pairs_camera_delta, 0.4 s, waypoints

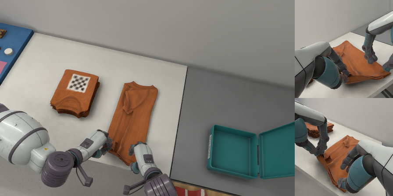R -59 251 906, -36 34 87, 1 -93 37, 26, tips 21 35 153, 30 81 155, 6 82 154. L -168 205 908, 21 37 91, -39 88 -27, 0, tips 21 -51 152, 30 -64 153, 6 -66 154. Base. Camera 986, 7 -47 -88

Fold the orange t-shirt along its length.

R: position x=-2 y=+9 z=+6 rotation rx=-0.8 ry=+0.1 rz=+0.0 grip=+18 thumb thumb_x=+0 thumb_y=-9 thumb_z=+0 index index_x=+0 index_y=+9 index_z=+0 middle middle_x=+0 middle_y=+9 middle_z=+0 | L: position x=+0 y=+0 z=+0 grip=+1 thumb thumb_x=+2 thumb_y=-9 thumb_z=-3 index index_x=-1 index_y=+3 index_z=-2 middle middle_x=+0 middle_y=+2 middle_z=-1 | base forward=+0 left=+0 turn_left=+0.0
